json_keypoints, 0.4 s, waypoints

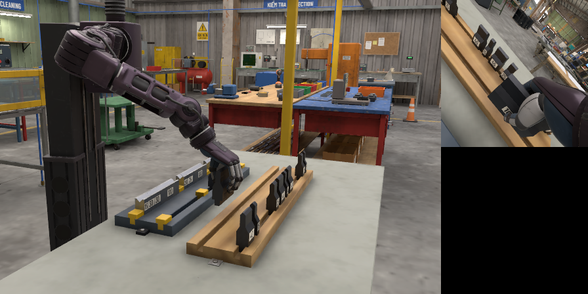R 457 -416 92, 0 0 -100, 100 -6 0, 21, tips 12 23 104, 17 58 105, 3 55 105, -11 53 102, -23 53 92. Base. Camera 542 -1367 404, -10 97 -22, 99 11 2
{"arm": {"points": [457.5, -415.9, 212.0, 436.7, -414.6, 92.1, 477.2, -416.9, 91.9], "thumb": [12.1, 23.1, 104.3], "index": [17.5, 57.7, 105.3], "middle": [2.9, 55.1, 105.5], "ring": [-11.2, 52.5, 102.5], "little": [-22.8, 52.7, 91.6]}, "base": [0.0, 0.0, 0.000]}

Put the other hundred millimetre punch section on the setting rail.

{"arm": {"points": [379.6, -375.6, 208.0, 365.5, -374.4, 88.1, 391.3, -375.7, 87.8], "thumb": [13.2, 52.1, 92.3], "index": [17.0, 41.5, 100.2], "middle": [4.0, 45.5, 102.0], "ring": [-10.6, 47.9, 101.0], "little": [-22.7, 52.7, 91.7]}, "base": [-0.2, 0.0, 0.000]}
